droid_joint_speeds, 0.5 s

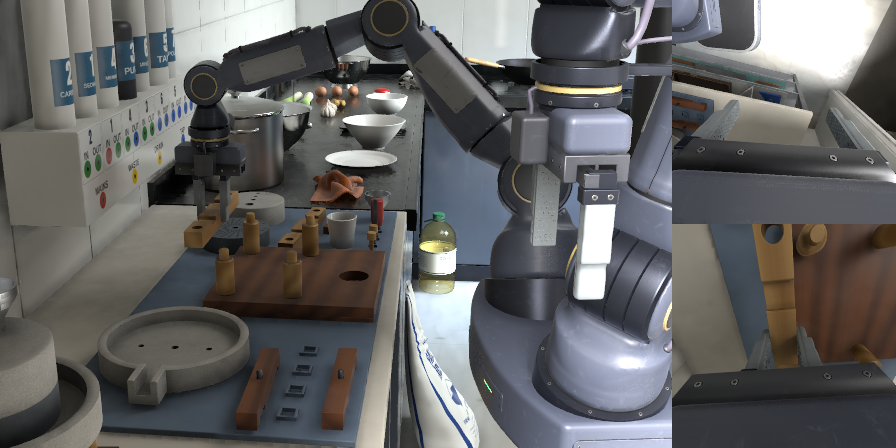R joints 12 40 5 65 -24 73 -83, 573 -345 140, 0 0 -100, -99 17 0, 29. L joints 46 -20 6 95 -13 92 -41, 215 438 336, 0 0 -100, 0 100 0, 110. Torso joints 512. Base. Camera 423 1070 565, -4 -95 -30, -100 4 0

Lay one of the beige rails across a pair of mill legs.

[0.01, -0.22, 0.00, 0.36, 0.00, -0.13, 0.06, 1.00, 0.00, 0.00, 0.00, 0.00, 0.00, 0.00, 0.01, 0.00, 0.000, 0.000, 0.000, 0.000]
